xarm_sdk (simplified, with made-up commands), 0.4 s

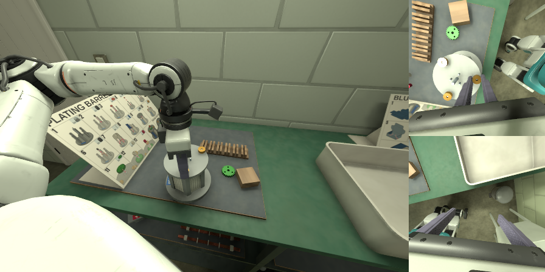R 384 -348 289, 0 0 -100, 0 -100 0, 128. L 329 233 162, 0 0 -100, -76 -66 0, 25. Head 32 38. Camera 143 46 491, 67 42 -62, 53 -85 0
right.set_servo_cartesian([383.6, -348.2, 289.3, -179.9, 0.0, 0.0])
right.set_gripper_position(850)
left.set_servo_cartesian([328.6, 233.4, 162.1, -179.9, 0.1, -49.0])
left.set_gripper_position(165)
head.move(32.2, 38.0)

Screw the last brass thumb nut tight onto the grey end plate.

right.set_servo_cartesian([383.5, -348.2, 289.2, -180.0, 0.0, -0.1])
left.set_servo_cartesian([328.6, 233.4, 163.1, -179.9, 0.1, -49.0])
left.set_gripper_position(265)
